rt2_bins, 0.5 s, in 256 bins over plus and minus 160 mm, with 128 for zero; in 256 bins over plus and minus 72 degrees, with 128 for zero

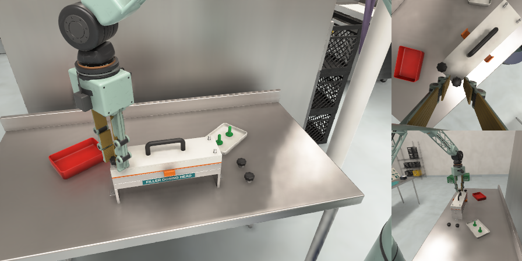R 741 -384 1011, 0 0 -100, -60 80 0, 45. Base. Camera 674 234 1505, -19 -80 -57, -97 23 1

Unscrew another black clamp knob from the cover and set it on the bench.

0 128 128 128 128 128 128 254 128 128 128
